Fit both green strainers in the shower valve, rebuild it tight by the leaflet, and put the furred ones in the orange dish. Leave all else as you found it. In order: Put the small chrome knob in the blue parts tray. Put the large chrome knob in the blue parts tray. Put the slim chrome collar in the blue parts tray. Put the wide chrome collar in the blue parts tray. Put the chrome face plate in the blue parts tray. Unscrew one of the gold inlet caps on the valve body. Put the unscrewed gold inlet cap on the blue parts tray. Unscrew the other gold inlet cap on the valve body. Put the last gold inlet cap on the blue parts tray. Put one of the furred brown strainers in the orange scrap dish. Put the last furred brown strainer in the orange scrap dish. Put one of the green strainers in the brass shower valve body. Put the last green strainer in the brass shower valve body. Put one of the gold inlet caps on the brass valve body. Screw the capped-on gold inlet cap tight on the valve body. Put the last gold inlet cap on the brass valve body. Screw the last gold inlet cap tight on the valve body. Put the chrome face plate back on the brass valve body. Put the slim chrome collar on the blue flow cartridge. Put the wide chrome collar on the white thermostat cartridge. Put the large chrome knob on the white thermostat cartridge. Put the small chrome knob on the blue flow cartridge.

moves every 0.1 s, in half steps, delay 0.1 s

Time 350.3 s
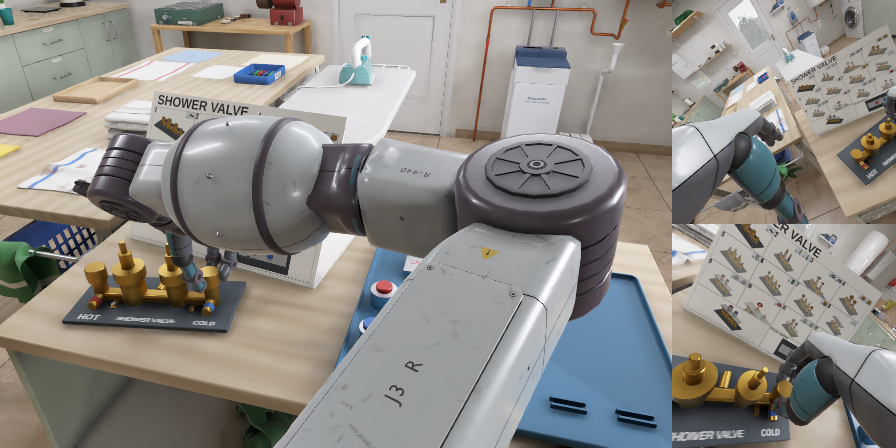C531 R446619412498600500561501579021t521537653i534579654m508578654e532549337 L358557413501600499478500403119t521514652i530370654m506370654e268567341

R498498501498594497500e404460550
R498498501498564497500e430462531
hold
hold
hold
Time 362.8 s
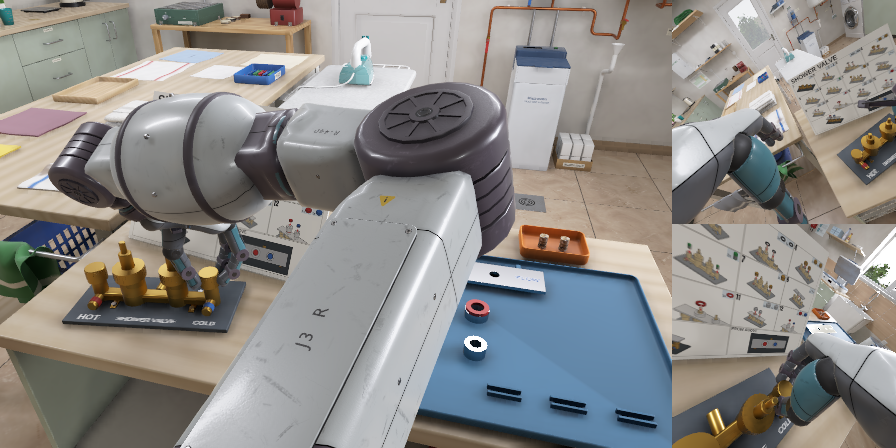C531 R446619412500600500590500544021t521538653i534579654m509578654e519543344 L358557413501600499478500403119t521514652i530370654m506370654e268567341

hold
hold
Rt503522493i498490497m500490496
R500498500500498500500t500502500i500499500m500499500
R500498500500496500500t500499500i500501500m500501500
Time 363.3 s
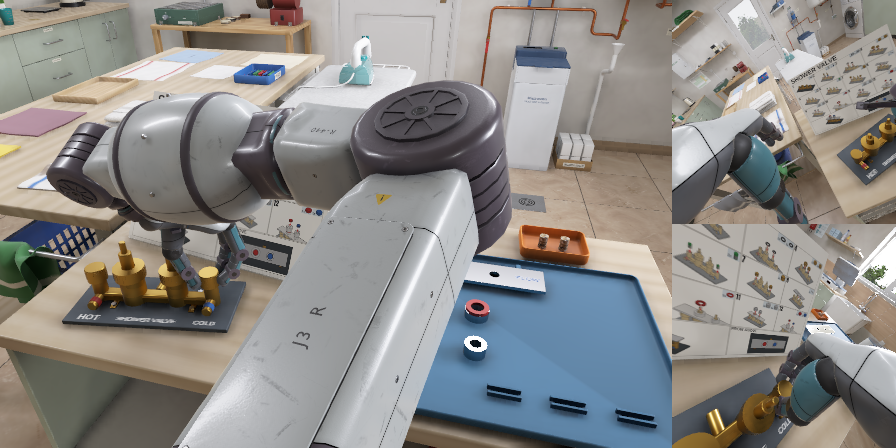C531 R446619412500600500590500544022t521537653i534580654m509579654e519543344 L358557413501600500478500403119t521514652i530370654m506370654e268567341

R500500500500494500500
R500500500500486500500t500500499i500500499m500501499
R500500500500472500500i500501500
R500500500500442500500t500498500i500503500m500503500e551494468
R503500501499414503500i500503500m500503500
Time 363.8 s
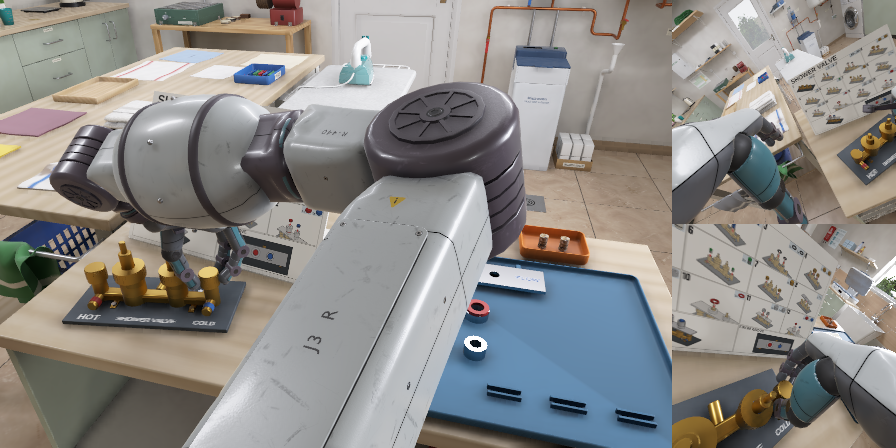C531 R445619412501600500577500564027t521535653i534582654m509582654e524543341 L358557413501600499478500403119t521514652i530370654m506370654e268567341

R503498498499402503500t500498500i500502500e592510439
R503500498501400502500i500499500e588514437
R502500499501400502500t500499500m500499500
R502500499499402503500m500499500e577532441
R503500501500410504500e559516448
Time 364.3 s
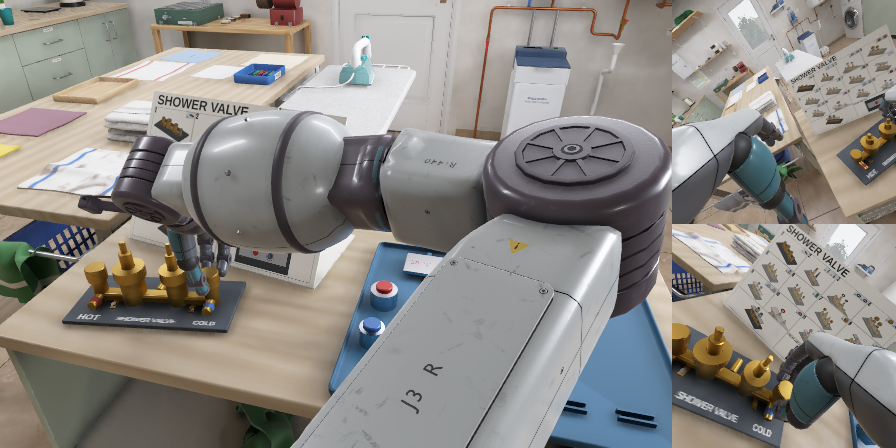C531 R446619412502600499498501600030t521532653i534583654m509583654e544547327 L358557413501600500478500403119t521514652i530370654m506370654e268566341

R503500501500418504500
R503500501500432504500e532520472
R502498503500462504500
R501500502500488504500
Ri500501500
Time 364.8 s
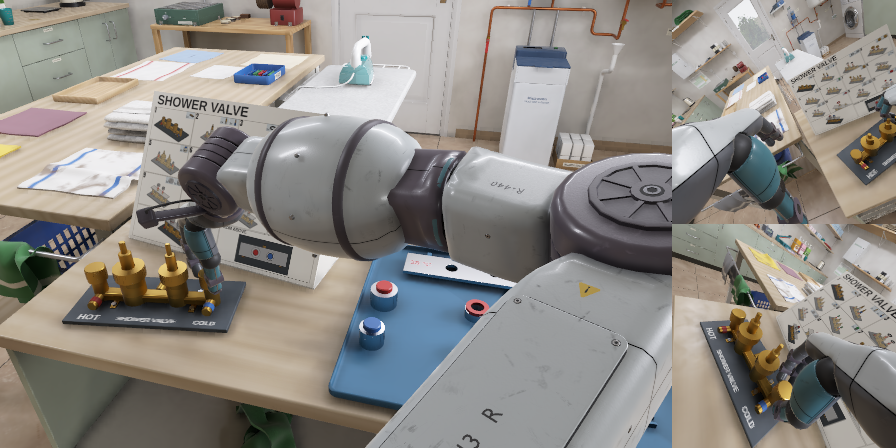C531 R446619412501600500453500588030t521532653i534583654m509583654e551549321 L358557413501600500478500403119t521514652i530370654m506370654e268567341

hold
Rt500502500i500499500m500499500
Rt500505500i500496500m500496500
R500500500500502500500
R500500500500506500500t500504500i500496500m500496500
R500500500500510500500t500502500i499500500m500499500
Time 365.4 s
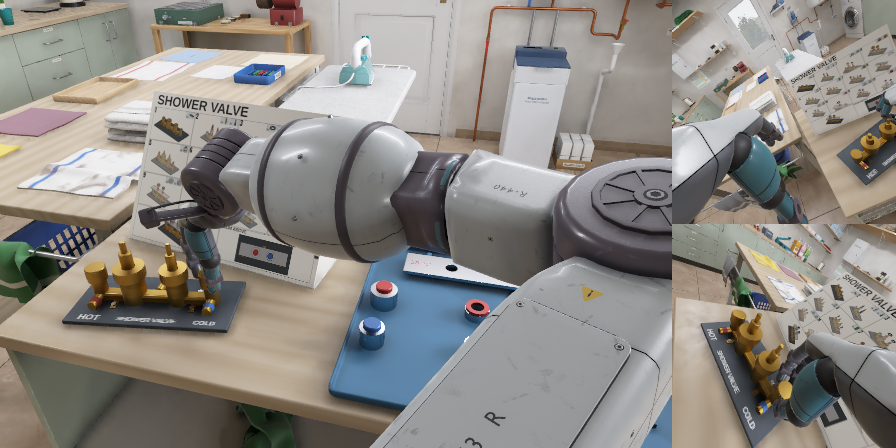C531 R446619412500600500455500589025t521535653i534580654m509580654e551549321 L358557413501600500478500403119t521514652i530370654m506370654e268567341

R500500500500522500500t502517495i498493498m500493497
R499500498500538500500t504532489i498486496m499486494
R497500499499562498500t505539484i498482494m499482492
R497500499499580498500t505537485
R497500502499592498500t505537484i497480493m499481492
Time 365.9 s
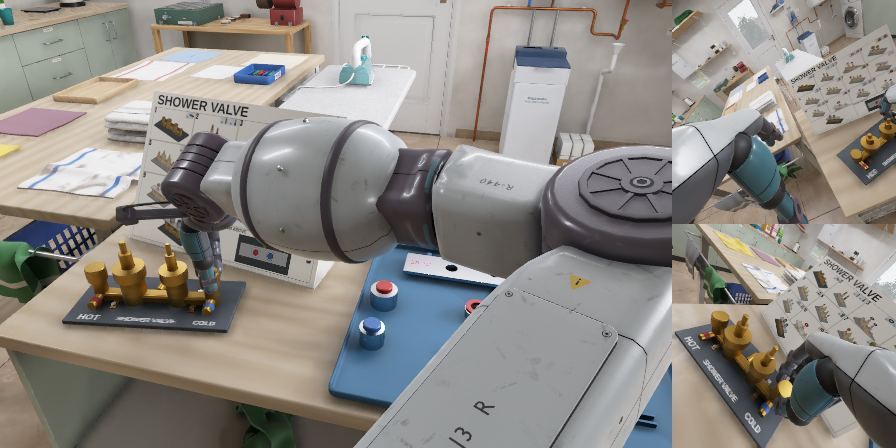C531 R446619412499600499488501599021t521538653i534579654m508579654e546547325 L359557413501600500478500403119t521514652i530370654m506370654e268567341

R497500502499600498500e423476561
R497498502501606497500e407470567
R498498501500604496500
R498498501500572496500
R500498500500532496500
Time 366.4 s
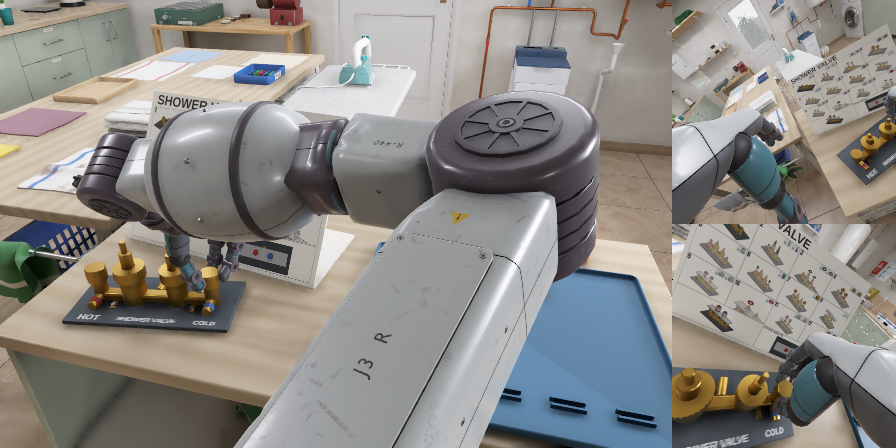C531 R445619412499600500572501570020t517539652i535578654m508579654e527543339 L358557413501600499478500403119t521514652i530370654m506370654e268567341

hold
Rt511537485
R503498501499504498500
R503498501498520501500e482494509
R502498499498540501500
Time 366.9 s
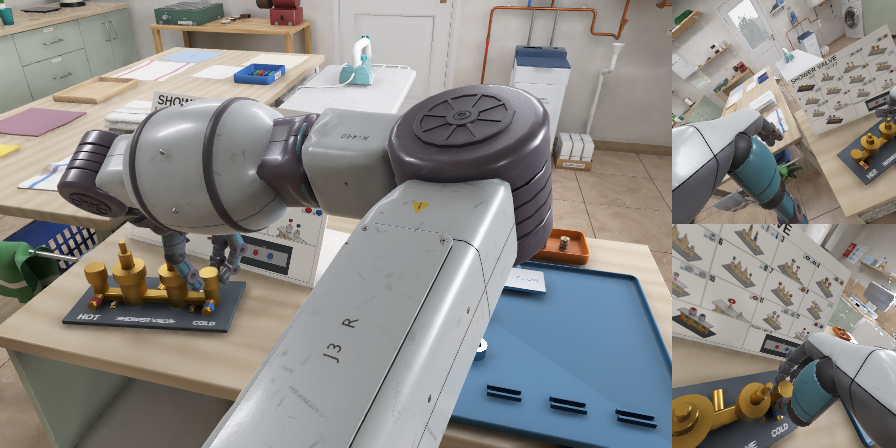C531 R445619412500600500575500566019t517539652i535578654m508579654e524542341 L358557413501600500478500403119t521514652i530370654m506370654e268566341

R500498500500536500500
R500498500499518498500t512537484
hold
hold
Rt512532488i496484494m500484493
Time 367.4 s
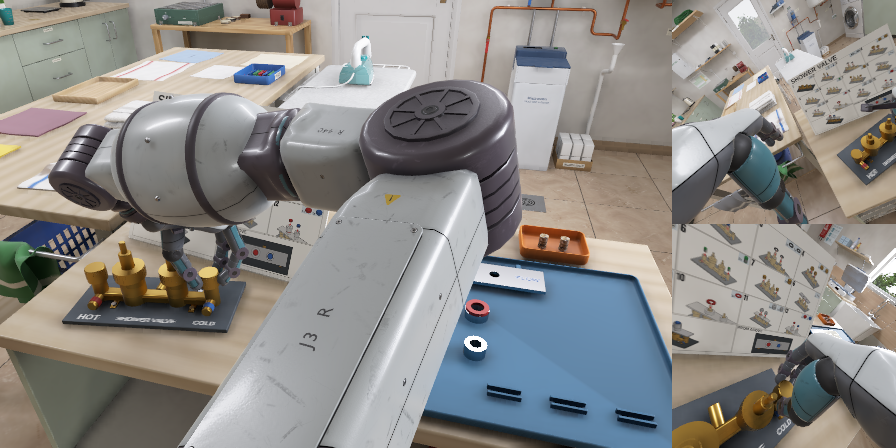C531 R445619412500600500586500551019t517539652i535578654m508579654e520543343 L358557413501600499478500403119t521514652i530370654m506370654e268566341

Rt505514496i498493498m500493497
R502498499500498500500t499500500i499500500m500500501
R502498499500496500500t500499500i500501500m500501500
R502500499500488500500
R502500499498474501500t500500499i500501499m500501499
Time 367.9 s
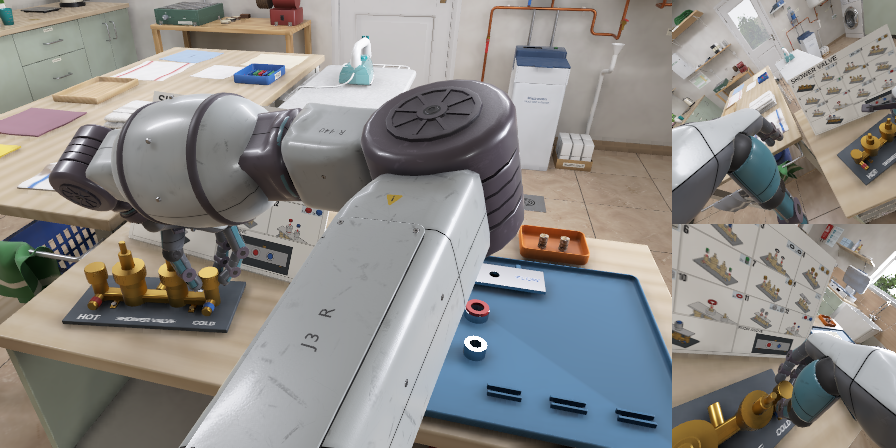C531 R446619412500600500584500555024t516536653i536580654m508580654e521543342 L358557413501600500478500403119t521514652i530370654m506370654e268566341

R502500499498444501500t500499500i500502500m500502500e551498468
R502500499501418502500t500498500i500504500m500504500e573500451
R503500498501406502500t500498500i500503500
R503500498501402502500t500498499i500501500m500501500e588518437
R502500499499402503500t501498500m500499500
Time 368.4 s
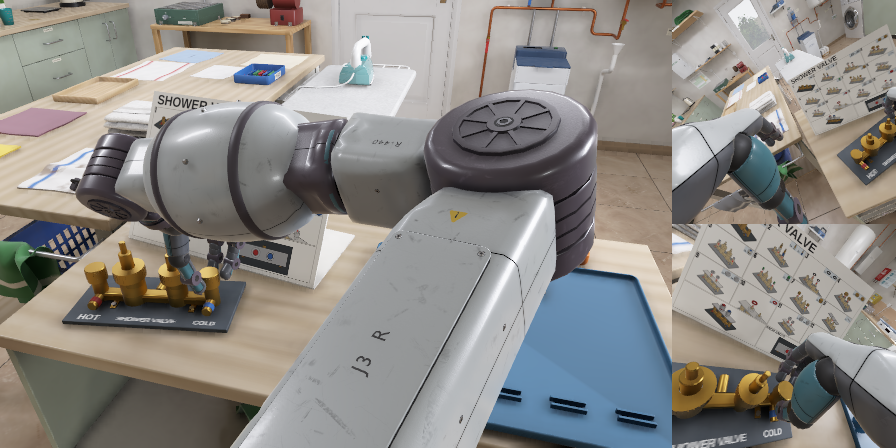C531 R446619412501600499538500593030t517533652i536583654m508584654e538544331 L358557412501600500478500403119t521514652i530370654m506370654e268566341

R500498500499404503500t503499500i499499500m501499500e573532444
R501500502500412504500t504500501i499500500e556514450
R503500501500420504500i499500501
R500500500500438504500
R501498502500466504500i499500500e516514488
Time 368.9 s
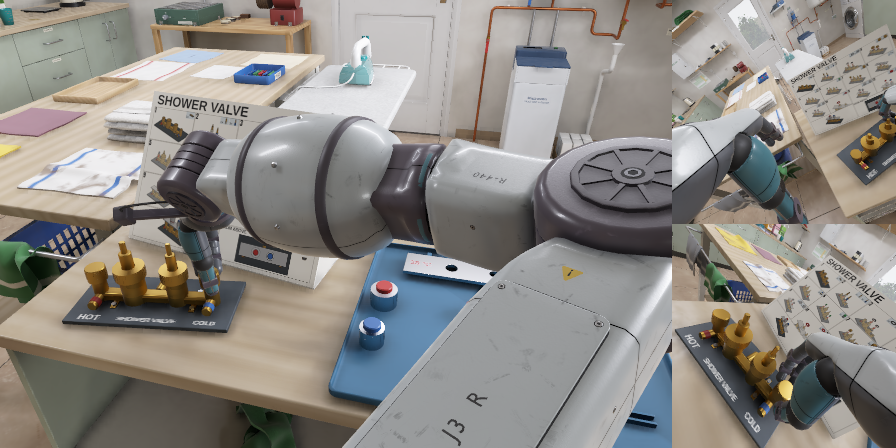C531 R446619412502600499461501592030t520532653i535583655m508583654e550549322 L358557413501600500478500403119t521514652i530370654m506370654e268567341

Rt501500500
hold
hold
hold
Rt500501500m501499500
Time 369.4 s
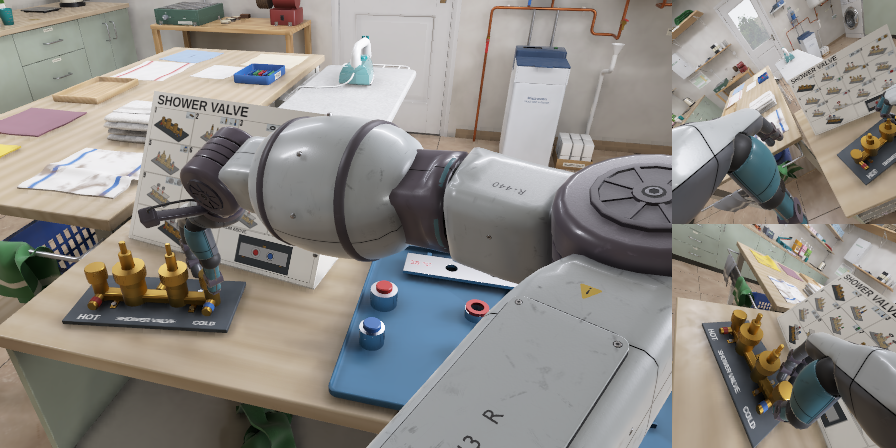C531 R446619412500600500453500588030t521533653i534583654m509583654e551549321 L358557413501600500478500403119t521514652i530370654m506370654e268567341

R501502502500502500500t500504500i500496500m501496500
R500500500500506500500m500496500
R500500500500508500500t500504500i500496500m500495500
R498500501500520500500t501506499m500497499
R497500499500532500500t502521494i498491497m499491496
R499500498502544499500t504535487i497484495m499485493e478476514
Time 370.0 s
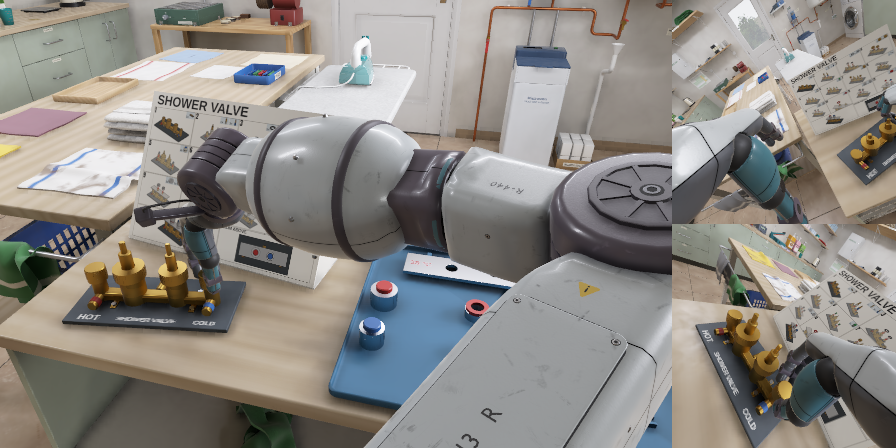C531 R446619412499600499466500594023t520536653i534579654m509579654e550548322 L358557413501600500478500403119t521514652i530370654m506370654e268567341

R500500500502552499500t506538484i497482493m499483492
R500498500499558498500t508538485i498481494m499481492
R501498502499556498500
R501498502501536497500t513537485i497483494m498479491e472482520
Rt516538485
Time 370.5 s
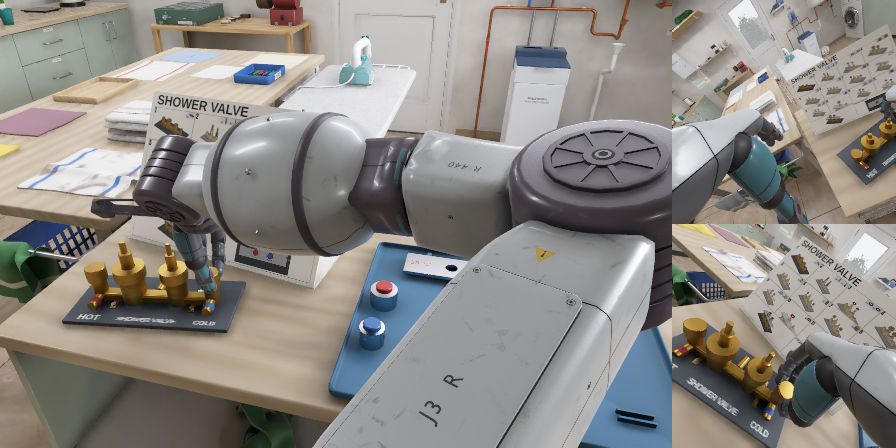C531 R445619412499600500507500600019t513538652i535575654m510580654e543544327 L358557413501600499478500403119t521514652i530370654m506370654e268566341

hold
hold
Rt514529490i497488496m499484494
Rt504510498i499496499m500495498
Rt499500500i499500500m500501500
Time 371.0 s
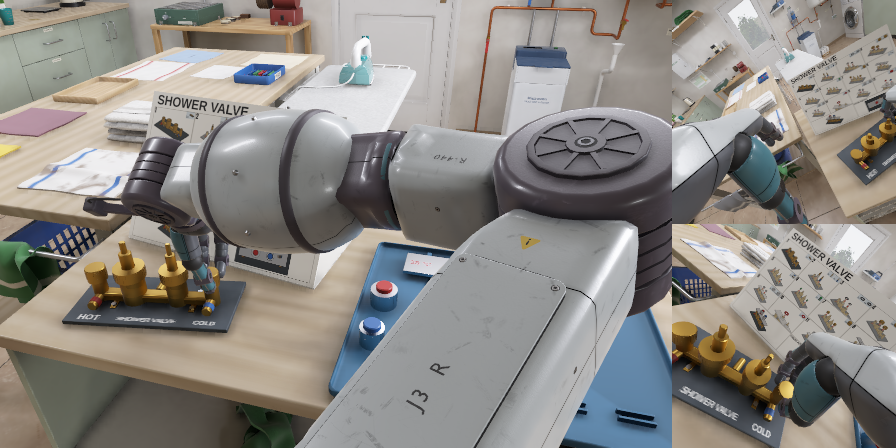C531 R446619412500600500509500600020t513538652i536576654m509580654e542543327 L358557413501600500478500403119t521514652i530370654m506370654e268566341

Rt500499500i500501500
Rm500501500
Rt501500500i500501500
Rt500498500i499502500m500503500
Rt503493500i499507500m500506500
Rt507488500i499512500m500509500
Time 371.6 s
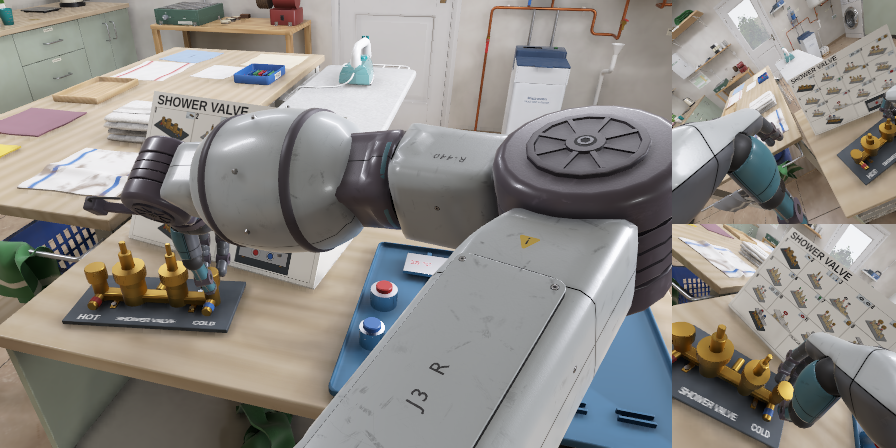C531 R446619412500600500510500599029t513534652i535581654m509584655e542543327 L358557413501600500478500403119t521514652i530370654m506370654e268566341

Rt507489501i498514500m500511500
Rt505490501i499512500m500511500
Rt502491501i499510500m500511500
Rt501492500i500507500m500508500
Rm500504500
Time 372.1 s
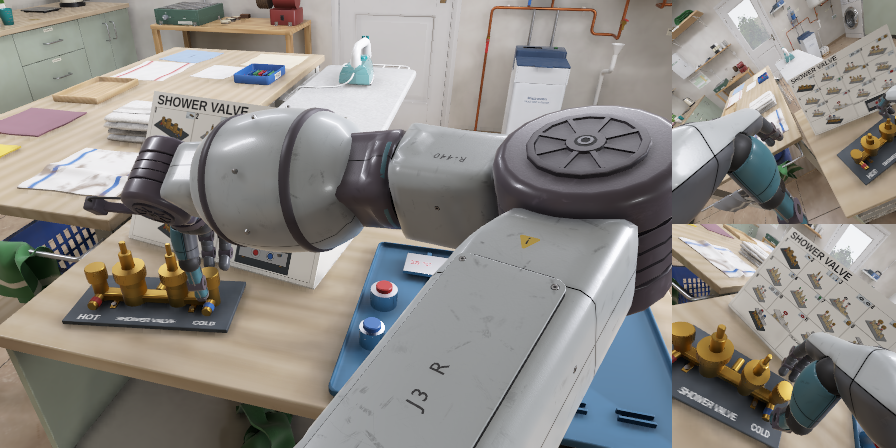C531 R446619412500600500510500599062t521518653i534599654m509601655e542543327 L358557413501600500478500403119t521514652i530370654m506370654e268566341

Rm500501500
Rm500499500
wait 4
R500498500
R500494500
R500488500
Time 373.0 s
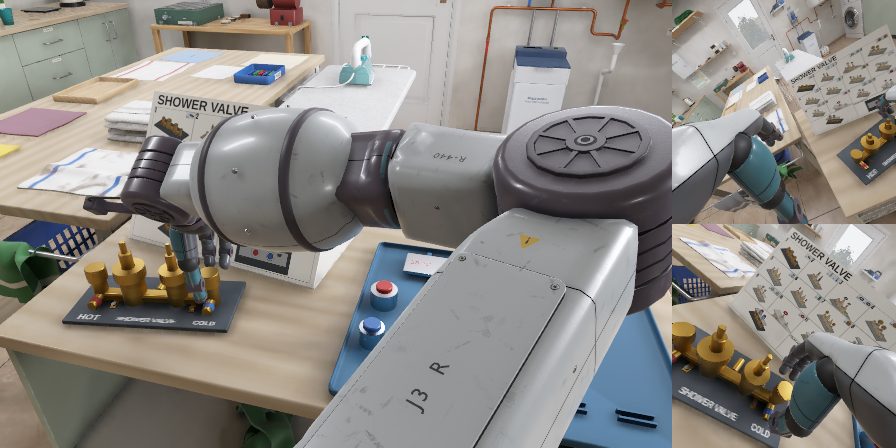C531 R446618412500600500510500599065t521515653i534601654m509601655e542543327 L358557413501600500478500403119t521514652i530370654m506370654e268566341

R500470500
R500450500
R503424501e499462484
R510412501e502456477
R541430505500502500500e521472465
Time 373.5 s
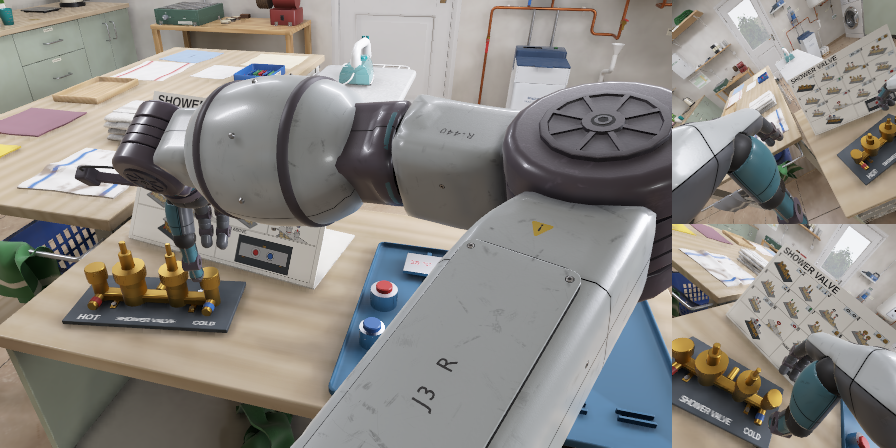C531 R447601412500600500510500599065t521515653i534601654m509601655e542536324 L358557413501600500478500403119t521514652i530370654m506370654e268566341

R577468505498504501500e540500458
R601498509498506501500e553514449
R606510510e553522449
R606516510500504500500e551528450
R604514510500504500500e547526451
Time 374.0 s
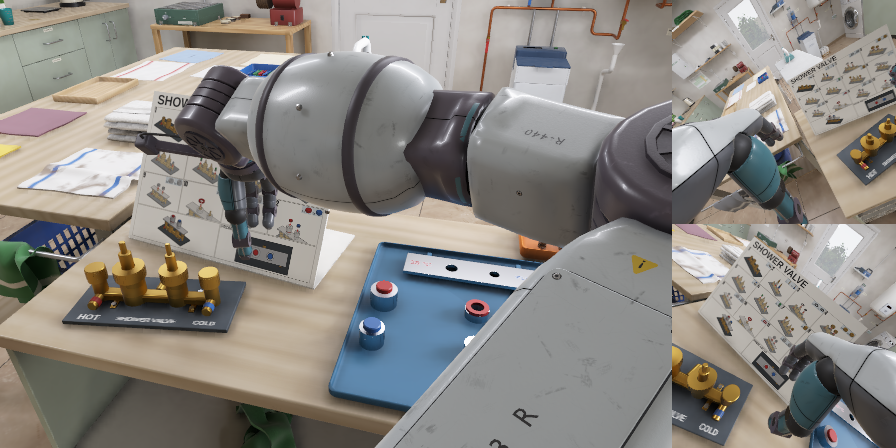C531 R471601415500600500514500599065t521515653i534601654m509601655e555539312 L359557413501600500478500403119t521514652i530370654m506370654e268566341

R604514510500504500500e540526455
R605514511500504500500e539524454
R606516513500504500500e536524456
R604516514502504499500e530524462
R603514517502506499500e524522468
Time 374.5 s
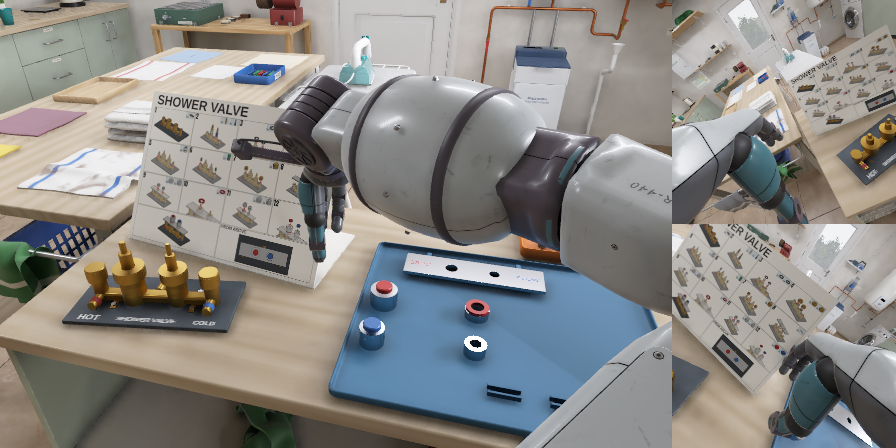C531 R498605419499600500517500599065t521515653i534601654m509601655e565546300 L358557413501600500478500403119t521514652i530370654m506370654e268567341

R603512520e521518470
R603514520499504498500
R603516520499504498500
R603516520500506500500
R605514519e513516482
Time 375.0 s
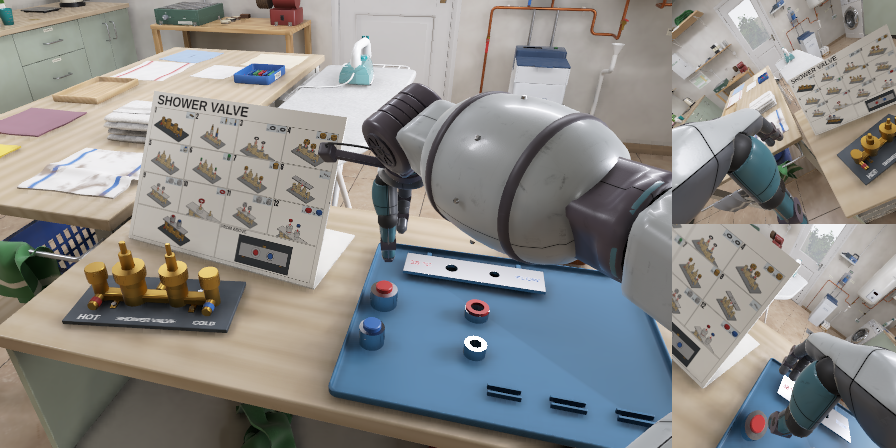C531 R525608424500600499521501598065t521515653i534601654m509601655e570551294 L358557413501600500478500403119t521514652i530370654m506370654e268567341

R603514520502504499500e509510487
R601512521502504499500e506510491
R597514518502504499500
R590512518502504499500
R571510514502504499500
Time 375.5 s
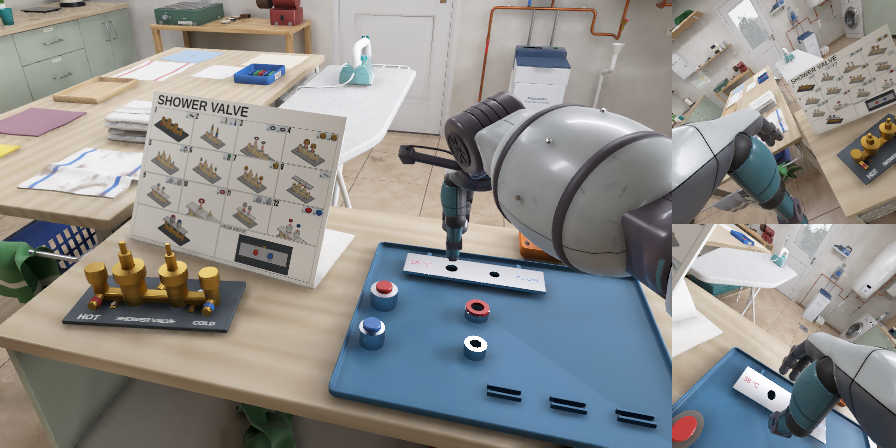C531 R551612430499600499524501597065t521515653i534601654m509601655e571555292 L358557413501600500478500403119t521514652i530370654m506370654e268567341

R550508508
R525502505
hold
hold
R500500500
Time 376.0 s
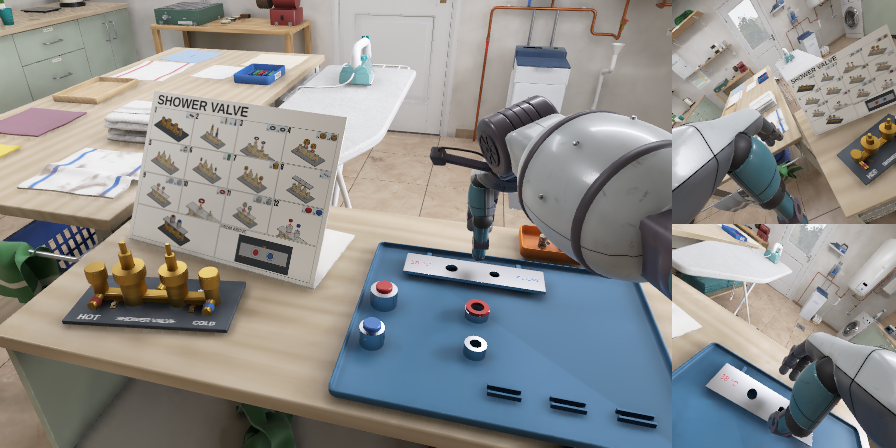C531 R557613431500600500525500597065t521515653i534601654m509601655e572557292 L358557413501600500478500403119t521514652i530370654m506370654e268567341

R502504499
R500526500500502500500e500502500
R497552499e501510502
R497572499e502520503
R499576498e503526505
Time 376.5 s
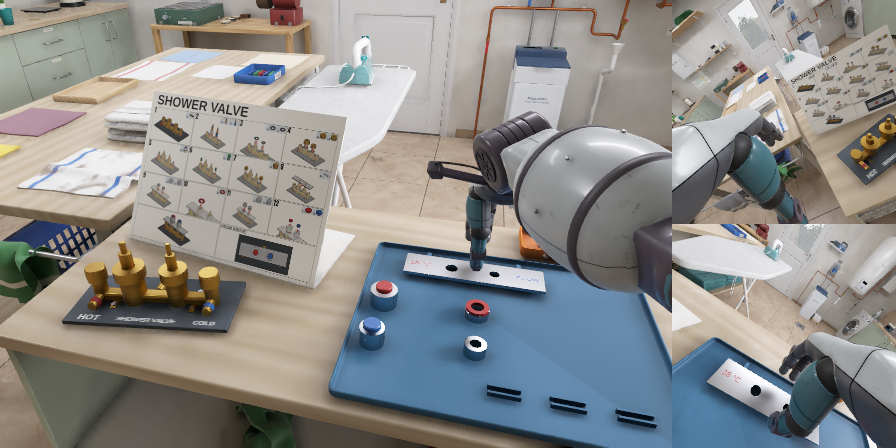C531 R557622431500600500526500596065t521515653i534601654m509601655e572559292 L358557413501600500478500403119t521514652i530370654m506370654e268567341

R500560500e502520503
R500538500
R500516500
hold
Rt501499500
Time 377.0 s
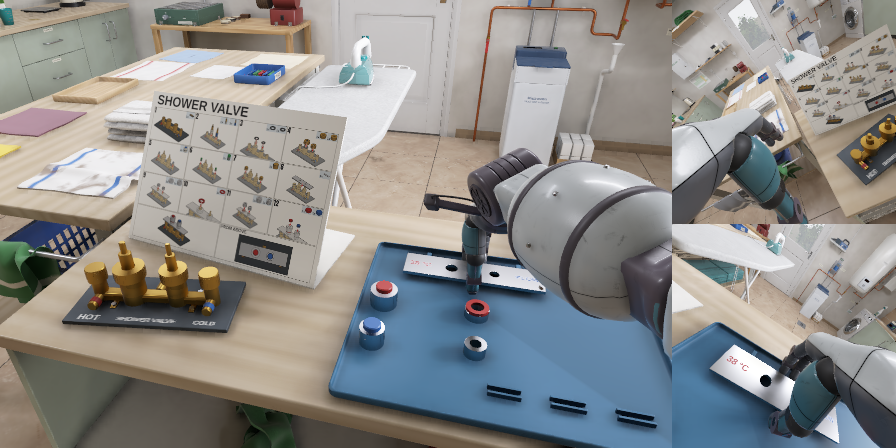C531 R557630431500600500526500596065t521515653i534601654m509601654e572562293 L358557413501600500478500403119t521514652i530370654m506370654e268567341

hold
Rt501502500i500498500m500498500
Rt500505500i500495500m500495500
hold
Ri500495500
Rt501505500i500495500m500495500
Ri500495500m500495500
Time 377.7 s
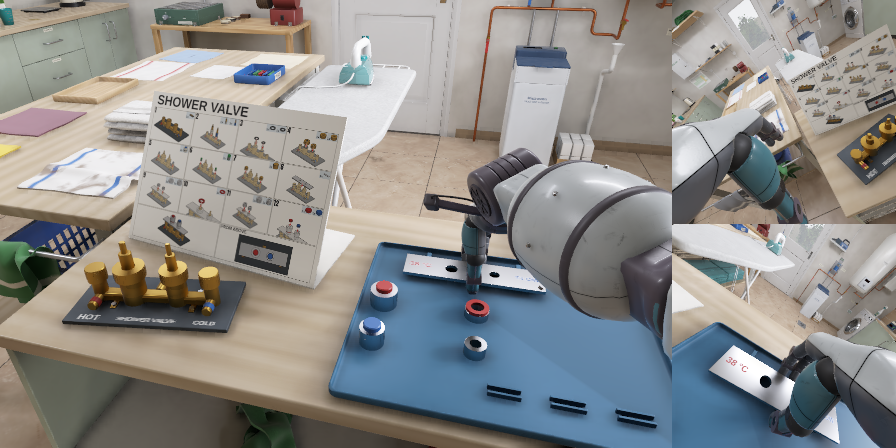C531 R557630431500600500526500597059t521517653i534596655m509597654e572562293 L358557412501600500478500403119t521514652i530370654m506370654e268567341

Rt501505500i500495500m500495500
Ri499495500m500495500
Rt501500500i499499500m501500500
Rt501512499i499495499m500496499
Rt502524496i499490498m500490497
Rt503533494i499485497m499486496
R500504500
R500494500t503532493i499484497m499485496
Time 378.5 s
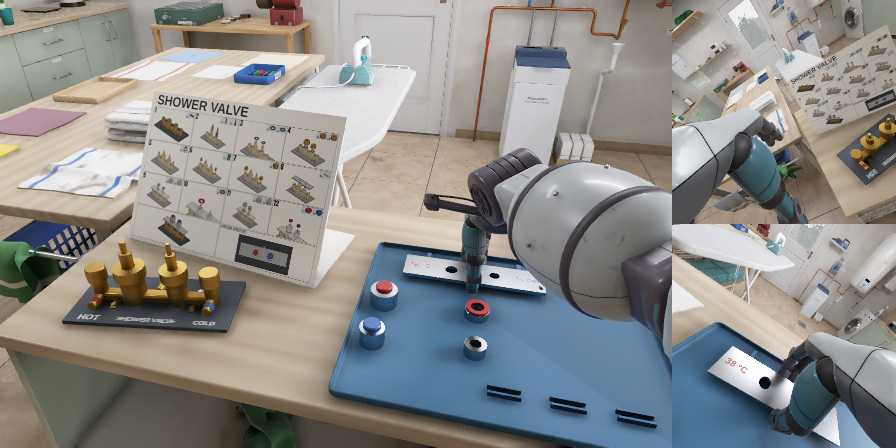C531 R557630431500600500526500597052t521520653i534592654m509592654e572562293 L358557412501600500478500403119t521514652i530370654m506370654e268567341

R501482502
R501462502
R500452500
R499464498
hold
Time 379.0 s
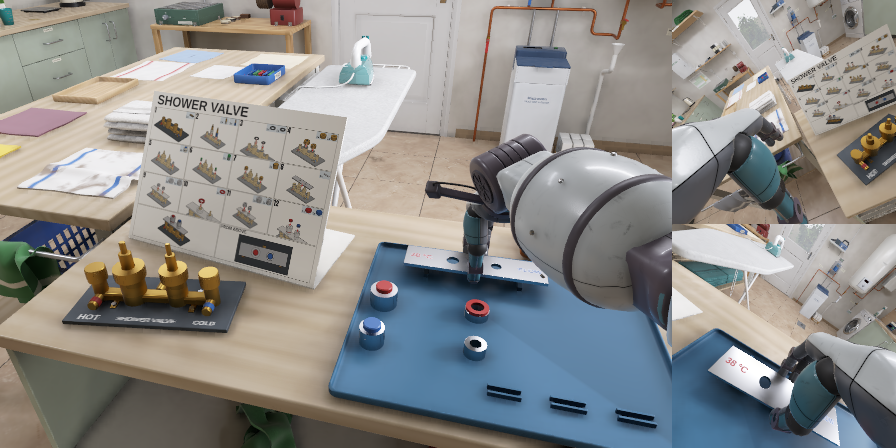C531 R557623431500600500526500596052t521520653i534592654m509593654e572560292 L358557413501600500478500403119t521514652i530370654m506370654e268567341

hold
hold
R491478496e499486498
R475460487e501478490
R446456471e505476478
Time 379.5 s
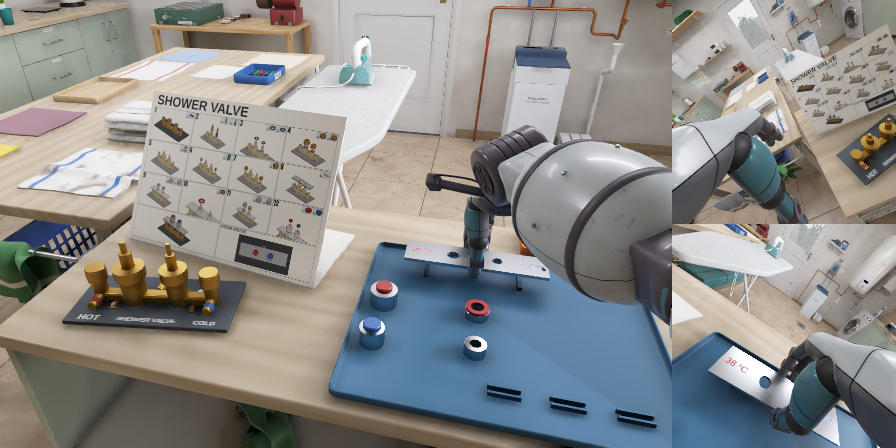C531 R556620431500600500526500597052t521520653i534592654m509593654e572557291 L359557413501600499478500403119t521514652i530370654m506370654e268566341

R421474455e507484477
R407480451500496500500e508490476
R404482450498494501500e506490480
R402482454498492501500e501484490
R399482460498492501500e497486499
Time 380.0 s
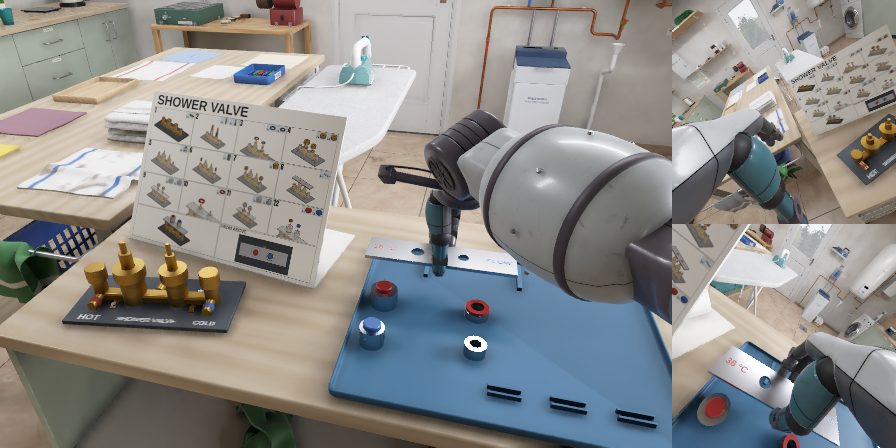C531 R532613417500600500523500597052t521520653i534592654m509593654e574554286 L358557413501600499478500403119t521514652i530370654m506370654e268567341

R395476473498492501500e491482513
R394478480498492501500e486480523
R394472490498492501500t501531494e479474535
R394472497498492501500e475472542
R393468504498492501500e469470551
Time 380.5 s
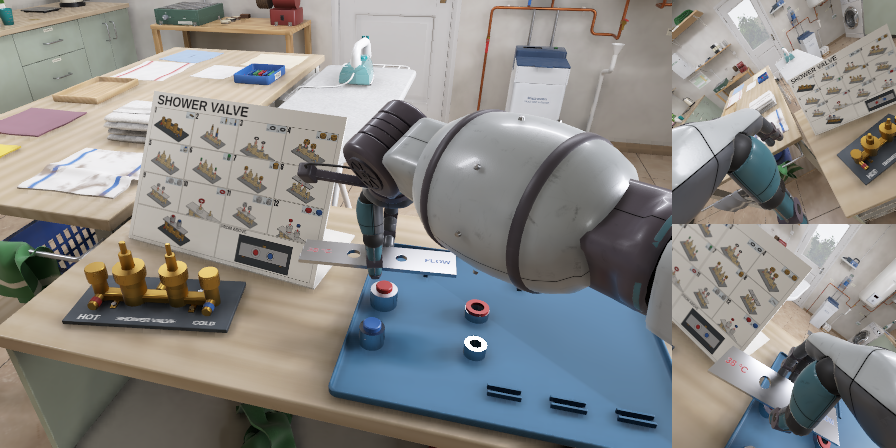C531 R508607412500600500517500599052t521520653i534592654m509593654e570548292 L358557413501600499478500403119t521514652i530370654m506370654e268566341

R394468506498494501500e465470553
R394468506500494500500e461466554
R394472506500492500500e460468552
R392476505500492500500e456470554
R392484505t503532493i498484497e451476560
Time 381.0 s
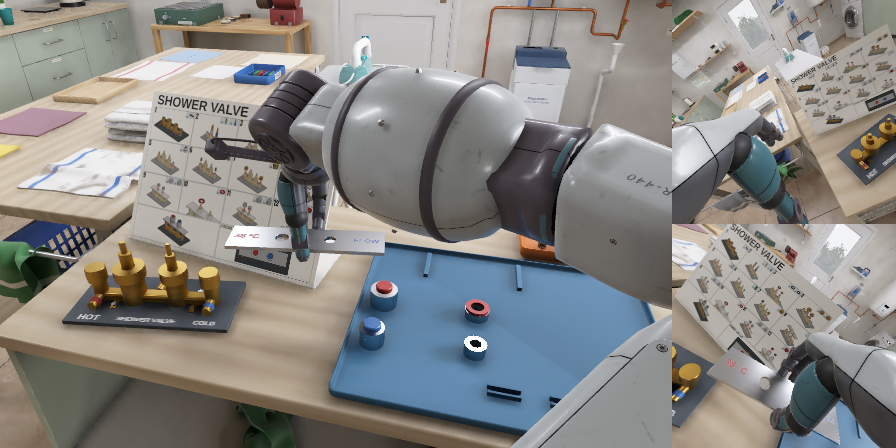C531 R480600413500600500510500599052t520520653i534592654m509593654e559540306 L358557413501600499478500403119t521514652i530370654m506370654e268566341

R392490505e446476561
R392496505e442476561
R390500506501498502500e437478562
R390500506e433482562
R392502505e429482560
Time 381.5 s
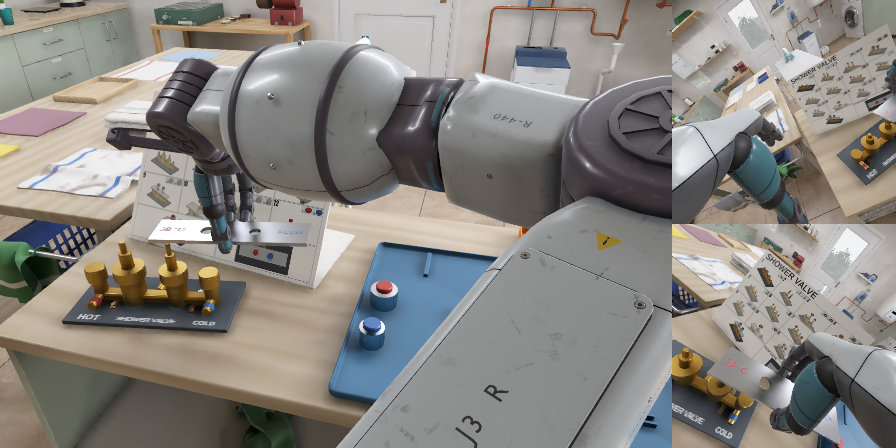C531 R451598414500600500509500600052t520520653i534592655m509593654e543534323 L358557413501600500478500403119t521514652i530370654m506370654e268566341

R393502504e425482557
R402500506500500500500
R415500505
R440502503
R461502501
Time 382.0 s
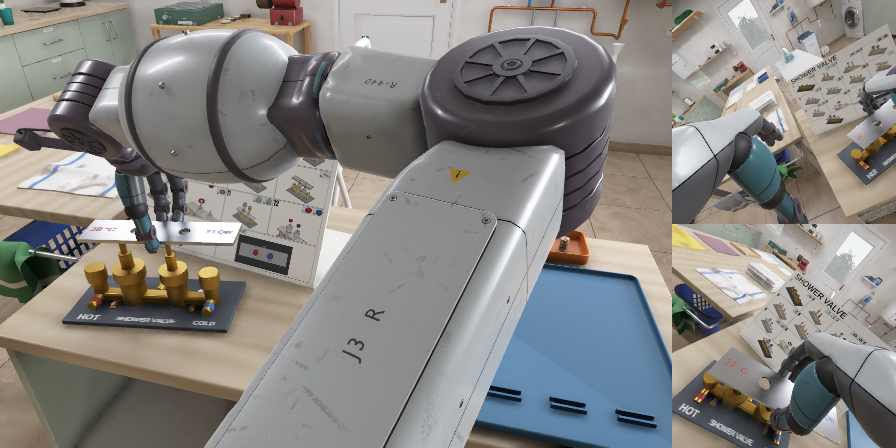C531 R425599415500600500509500600052t520520653i534592655m509593654e526531335 L358557413501600499478500403119t521514652i530370654m506370654e268566341

R481500500
Re493490500
hold
hold
R500516500
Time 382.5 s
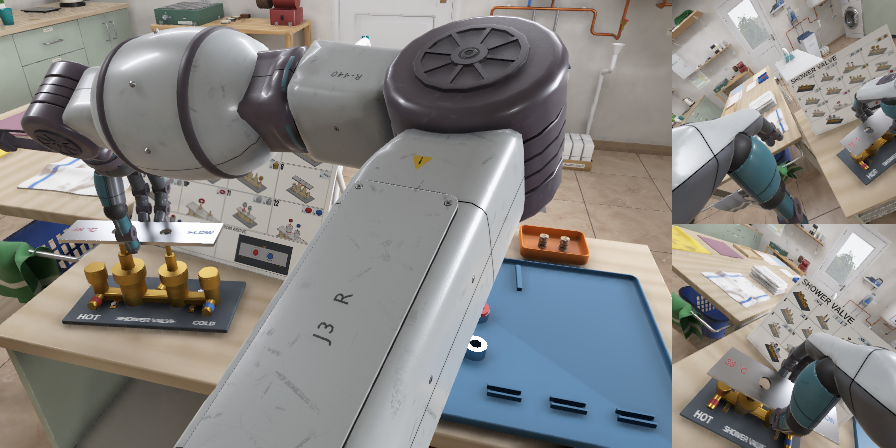C531 R422599415500600500509500600052t520520653i534592655m509593654e524530336 L358557413501600500478500403119t521514652i530370654m506370654e268566341

R500532500t504532493
R500538500
R500530500
R500520500
R499512498
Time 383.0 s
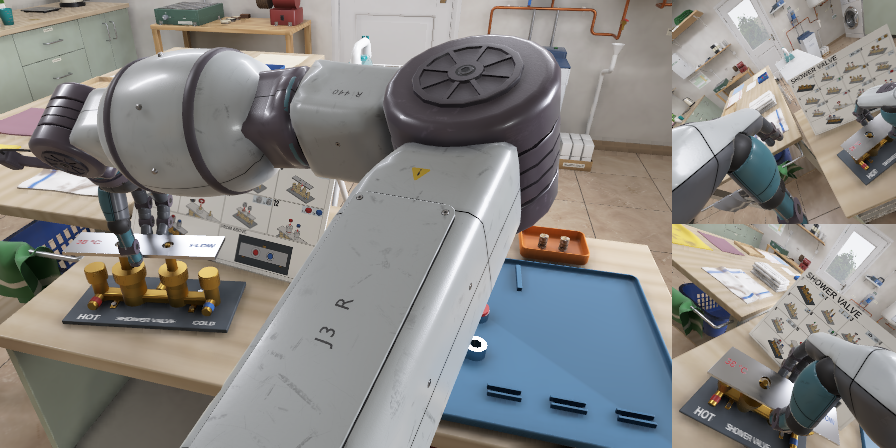C531 R422606415500600500509500600052t521520653i534592655m508592654e524534338 L358557413501600500478500403119t521514652i530370654m506370654e268566341

R500508500
R501506502
R501508502
R500508500
hold
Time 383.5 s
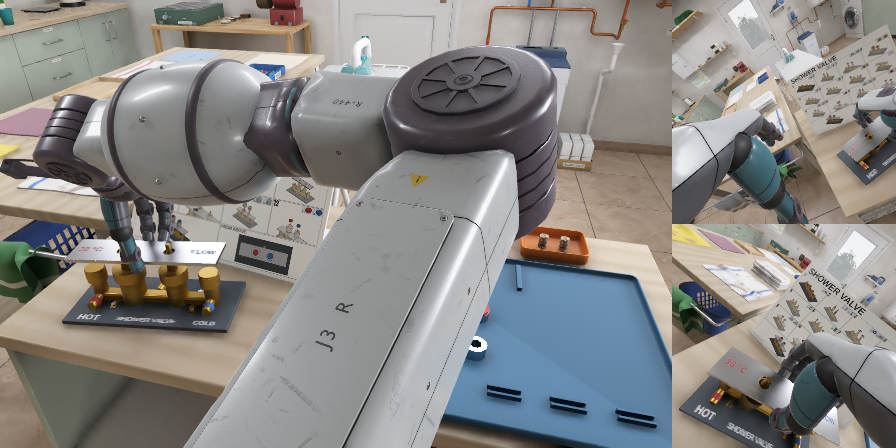C531 R422609415500600500509500600052t521520653i534592655m508592654e524536338 L358557413501600500478500403119t521514652i530370654m506370654e268566341

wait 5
R500498500
hold
hold
hold
R500504500
R500512500
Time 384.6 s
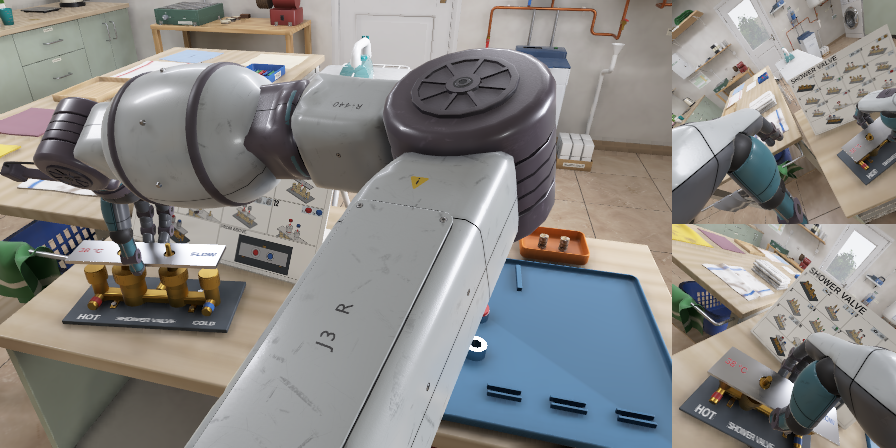C531 R422609415500600500509500600052t521520653i534592655m508592654e524536338 L358557413501600500478500403119t521514652i530370654m506370654e268566341

R500522500e498506504
R500526500e496506505
R500522500e498506504
R500512500
R500504500
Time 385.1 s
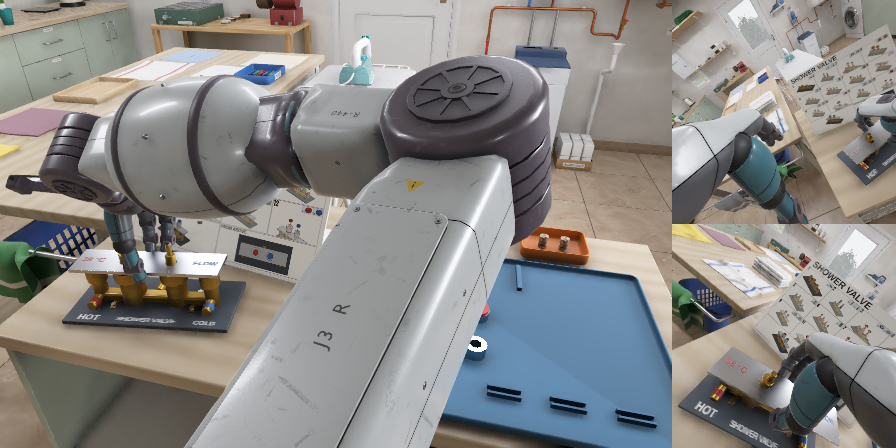C531 R422614415500600500509500600052t521520653i534592655m508592654e524538339 L358557413501600500478500403119t521514652i530370654m506370654e268566341

R500500500
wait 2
Rt501516498i499492499m500492498
R500498500t500501500i500499500m500499500
Rt500499500i500501500m500501500
hold
Rt500501500i500501500m500501500
R500498500t500499500i500501500m500501500
R500494500t500496500i500505500m500505500
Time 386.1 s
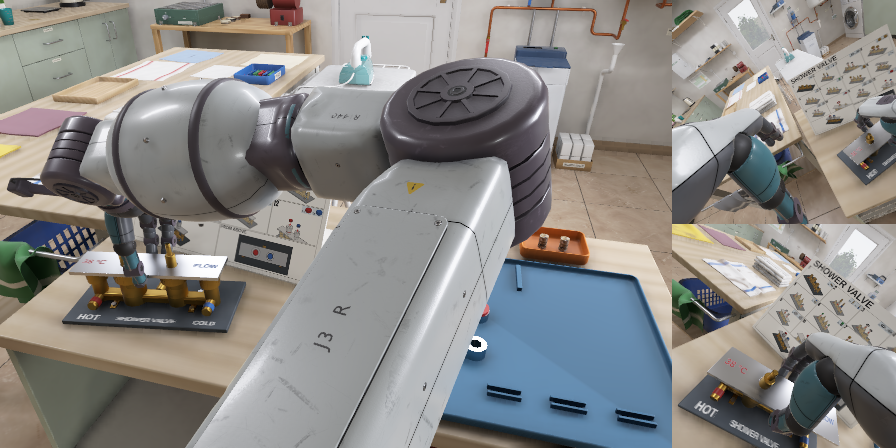C531 R422614415500600500509500600057t521517653i534594655m509595655e524538339 L358557413501600500478500403119t521514652i530370654m506370654e268566341

R500488500t501496500i500507500m500507500
R500468500t501498500i500505500m500505500
R504448500t501501500
R525430494500502500500e518464472
R551426487e537464457
